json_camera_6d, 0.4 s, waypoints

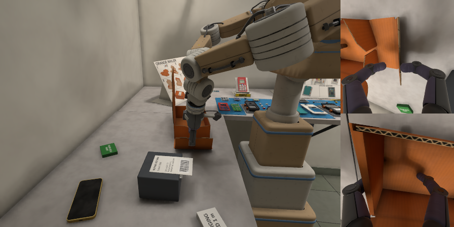R 95 21 979, -14 91 40, 7 41 -91, 85, tips 0 -51 146, 0 51 147. L 75 95 708, -3 75 67, -5 66 -75, 27, tips 0 14 122, 0 -30 130. Base. Camera 412, -1 -93 -38
{"right": {"position": [0.095, 0.021, 0.979], "rotation": [0.987, 0.103, 0.123, 0.070, 0.412, -0.908], "gripper": 0.085, "thumb": [0.000, -0.051, 0.146], "index": [0.000, 0.051, 0.147]}, "left": {"position": [0.075, 0.095, 0.708], "rotation": [0.998, 0.053, -0.017, -0.048, 0.665, -0.745], "gripper": 0.027, "thumb": [0.000, 0.014, 0.122], "index": [0.000, -0.030, 0.130]}, "base": [0.000, 0.000, 0.000]}

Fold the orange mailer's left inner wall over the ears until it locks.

{"right": {"position": [0.098, 0.030, 0.980], "rotation": [0.987, 0.098, 0.127, 0.071, 0.442, -0.894], "gripper": 0.094, "thumb": [0.000, -0.043, 0.147], "index": [0.000, 0.066, 0.147]}, "left": {"position": [0.075, 0.131, 0.683], "rotation": [0.998, 0.057, -0.020, -0.051, 0.620, -0.783], "gripper": 0.040, "thumb": [0.000, 0.029, 0.130], "index": [0.000, -0.030, 0.130]}, "base": [0.000, 0.000, 0.001]}
